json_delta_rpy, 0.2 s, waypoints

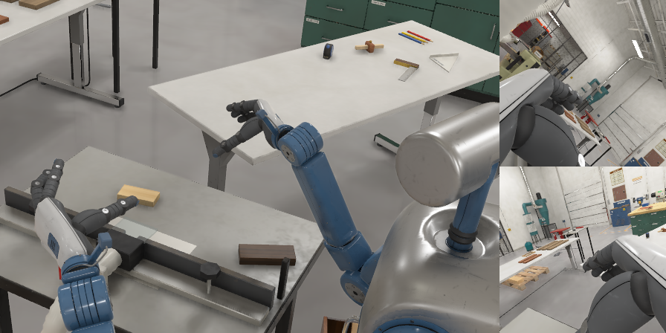R 670 -541 1188, 83 -4 -56, 14 -95 28, 136, tips 21 -16 175, 30 149 177, 6 149 178, -18 150 173, -40 147 146. L 744 -9 1298, 5 -100 4, -97 -6 -22, 136, tips 21 15 175, 30 -148 177, 6 -149 178, -18 -150 173, -40 -147 146. Camera 116 974 2075, 26 -81 -52, -93 -35 9

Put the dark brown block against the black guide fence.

{"right": {"position": {"x": 3.1, "y": 13.3, "z": -44.4}, "rotation": {"roll": -2.4, "pitch": 9.3, "yaw": 9.8}, "thumb": {"thumb_x": -0.1, "thumb_y": 0.1, "thumb_z": 0.0}, "index": {"index_x": 0.0, "index_y": -0.1, "index_z": 0.0}, "middle": {"middle_x": 0.0, "middle_y": -0.1, "middle_z": 0.0}, "ring": {"ring_x": 0.0, "ring_y": -0.1, "ring_z": 0.0}}, "left": {"position": {"x": -0.1, "y": -0.1, "z": 0.3}, "rotation": {"roll": -0.1, "pitch": -0.1, "yaw": 0.0}}}
